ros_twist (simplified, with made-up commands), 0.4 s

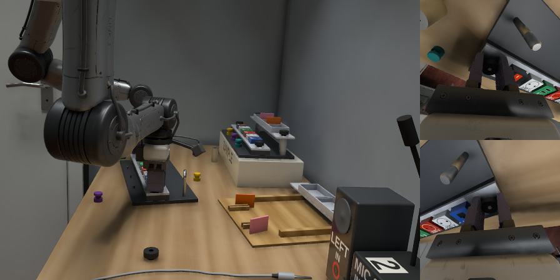R 201 47 47, 0 0 -100, -33 -94 0, 25. L 223 374 46, 1 0 -100, 29 -96 0, 24. Camera -14 -864 362, 35 91 -21, 94 -34 6

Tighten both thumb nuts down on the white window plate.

right_twist: {linear: {x: 0.000, y: 0.000, z: 0.000}, angular: {x: 0.00, y: 0.00, z: 0.00}}
right_gripper: {position: 0.000}
left_twist: {linear: {x: 0.000, y: -0.001, z: 0.000}, angular: {x: 0.00, y: 0.02, z: -2.17}}
left_gripper: {position: 0.000}
